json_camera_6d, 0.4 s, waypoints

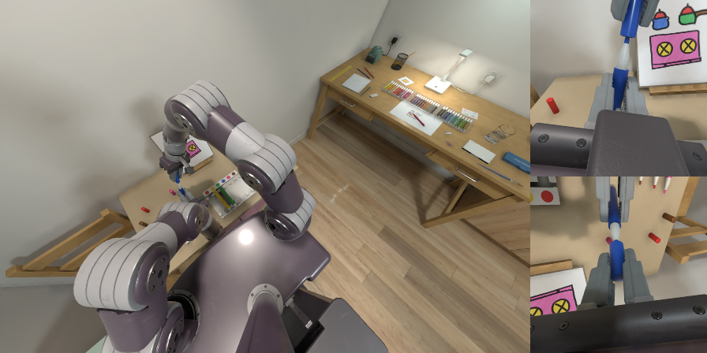R -366 -1 723, -36 61 71, -50 51 -70, 16. L -358 72 768, -70 -62 36, 69 -43 58, 16. Base. Camera 856, 0 -48 -88
{"right": {"position": [-0.366, -0.001, 0.723], "rotation": [0.788, 0.603, -0.124, -0.502, 0.514, -0.696], "gripper": 0.016}, "left": {"position": [-0.358, 0.072, 0.768], "rotation": [0.205, -0.653, -0.729, 0.688, -0.434, 0.582], "gripper": 0.016}, "base": [0.000, 0.000, 0.000]}

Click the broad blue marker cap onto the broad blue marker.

{"right": {"position": [-0.366, 0.009, 0.729], "rotation": [0.788, 0.604, -0.122, -0.502, 0.515, -0.695], "gripper": 0.000}, "left": {"position": [-0.357, 0.072, 0.768], "rotation": [0.205, -0.653, -0.729, 0.688, -0.434, 0.582], "gripper": 0.000}, "base": [0.000, 0.000, 0.000]}
